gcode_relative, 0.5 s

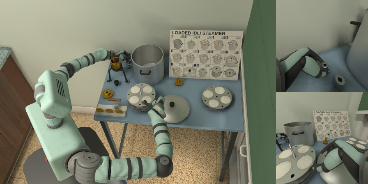R 542 37 122, -12 70 -71, 98 18 2, 28, tips 12 11 105, 13 67 105, 5 37 62. L 635 491 17, 43 -63 -65, -83 -56 0, 10, tips 13 -23 104, 13 -55 105, 5 -36 62. Base. Camera 99 -801 1412, 25 57 -78, 85 -52 -12

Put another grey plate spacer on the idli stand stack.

T1 G91 G1 X0.0 Y0.0 Z0.0 A0.0 B0.0 C0.0 S27.8
T2 G91 G1 X0.0 Y0.0 Z0.0 A0.0 B0.0 C0.0 S0.0
T2 M100 (thumb) 0.8 -4.0 -1.1
T2 M100 (index) 0.8 3.5 -1.2
T2 M100 (middle) 0.0 0.1 -3.7
